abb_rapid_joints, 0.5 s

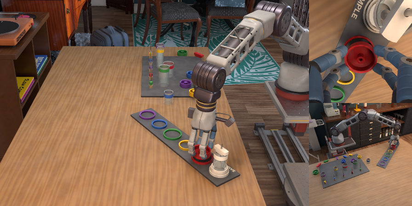R joints -49 53 56 0 70 -15, 784 556 47, 1 0 -100, 44 90 1, 42, tips 19 -29 146, 18 29 146, -18 30 146, -18 -28 146. Torso joints 344. Base. Camera 943 1577 772, -1 -88 -48, -100 0 1
MoveAbsJ [-49.4,53.4,56.0,-0.4,70.1,-14.6], vmax, fine, tool0;
g_MoveTo 42.0;
Set_thumb [18.8,-28.6,146.4];
Set_index [18.4,29.4,146.1];
Set_middle [-18.4,29.5,146.1];
Set_ring [-18.4,-28.5,146.4];
Set_torso [344.4];
Set_base [0.0,0.0,0.0];

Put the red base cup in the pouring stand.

MoveAbsJ [-49.2,53.4,57.6,0.2,68.9,-14.9], vmax, fine, tool0;
g_MoveTo 27.1;
Set_thumb [18.5,-16.4,143.6];
Set_index [18.4,11.9,141.7];
Set_middle [-18.4,12.1,141.8];
Set_ring [-18.4,-11.7,142.1];
Set_base [0.0,0.2,0.0];
